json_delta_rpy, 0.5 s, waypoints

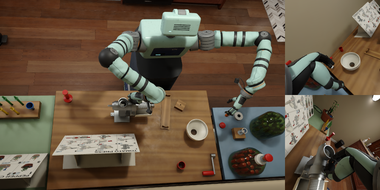R 422 -224 997, -1 1 -100, -49 -87 0, 22, tips 12 21 104, 19 54 105, 4 56 106. L 501 298 1029, -10 -23 -97, -92 39 0, 52, tips 13 -7 104, 17 -72 105, 4 -71 105. Base. Camera 859 -370 2173, -37 15 -92, 11 99 12

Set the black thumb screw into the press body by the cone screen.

{"right": {"position": {"x": -1.8, "y": -0.5, "z": -2.4}, "rotation": {"roll": -0.4, "pitch": 0.7, "yaw": -33.6}, "grip": 0.11, "thumb": {"thumb_x": 0.0, "thumb_y": -1.0, "thumb_z": 0.0}, "index": {"index_x": -0.1, "index_y": 1.1, "index_z": 0.0}, "middle": {"middle_x": 0.0, "middle_y": 1.2, "middle_z": 0.0}}, "left": {"position": {"x": 0.3, "y": -0.4, "z": 0.0}, "thumb": {"thumb_x": 0.1, "thumb_y": -0.1, "thumb_z": 0.0}, "index": {"index_x": 0.0, "index_y": 0.4, "index_z": 0.0}, "middle": {"middle_x": 0.0, "middle_y": -0.2, "middle_z": 0.0}}}
